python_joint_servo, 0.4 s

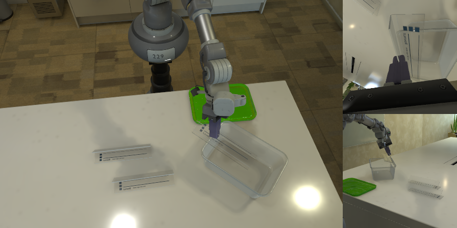R joints -17 50 -9 63 -1 40 -35, 750 129 212, 47 -2 -88, -66 66 -37, 1. Torso joints 314. Camera 1149 -66 993, -53 6 -84, 12 99 0
arm.servo_j([-0.294, 0.881, -0.156, 1.091, -0.010, 0.696, -0.618])
arm.gripper.move(0.001)
torso.move(0.314)

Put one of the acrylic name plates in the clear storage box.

arm.servo_j([-0.336, 1.153, -0.167, 0.626, -0.026, 0.875, -0.551])
arm.gripper.move(0.000)
